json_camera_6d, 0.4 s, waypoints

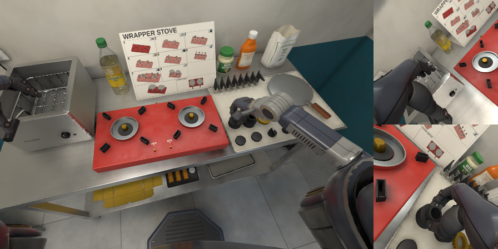R 211 -27 726, 0 54 84, -30 -80 52, 26, tips 15 26 124, 24 66 125, 6 66 125, -10 40 59, -21 40 53. L -424 -36 445, 0 54 84, -8 84 -54, 96, tips 15 12 123, 21 -106 124, 4 -106 125, -13 -107 122, -28 -104 102. Base. Head -7 57. Camera 667, 0 -54 -84
{"right": {"position": [0.211, -0.027, 0.726], "rotation": [-0.955, 0.250, -0.158, -0.296, -0.804, 0.515], "gripper": 0.026, "thumb": [0.015, 0.026, 0.124], "index": [0.024, 0.066, 0.125], "middle": [0.006, 0.066, 0.125], "ring": [-0.010, 0.040, 0.059], "little": [-0.021, 0.040, 0.053]}, "left": {"position": [-0.424, -0.036, 0.445], "rotation": [0.997, 0.066, -0.042, -0.078, 0.838, -0.540], "gripper": 0.096, "thumb": [0.015, 0.012, 0.123], "index": [0.021, -0.106, 0.124], "middle": [0.004, -0.106, 0.125], "ring": [-0.013, -0.107, 0.122], "little": [-0.028, -0.104, 0.102]}, "base": [0.000, 0.000, 0.000], "head": [-0.121, 0.999]}

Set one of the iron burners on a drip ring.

{"right": {"position": [0.211, -0.035, 0.715], "rotation": [-0.955, 0.251, -0.159, -0.297, -0.805, 0.514], "gripper": 0.010, "thumb": [0.019, 0.060, 0.111], "index": [0.021, 0.048, 0.119], "middle": [0.006, 0.050, 0.118], "ring": [-0.011, 0.041, 0.057], "little": [-0.022, 0.042, 0.051]}, "left": {"position": [-0.424, -0.036, 0.444], "rotation": [0.997, 0.066, -0.042, -0.078, 0.838, -0.539], "gripper": 0.096, "thumb": [0.015, 0.012, 0.123], "index": [0.021, -0.106, 0.124], "middle": [0.004, -0.106, 0.125], "ring": [-0.013, -0.107, 0.122], "little": [-0.028, -0.104, 0.102]}, "base": [0.000, 0.000, 0.000], "head": [-0.120, 0.999]}
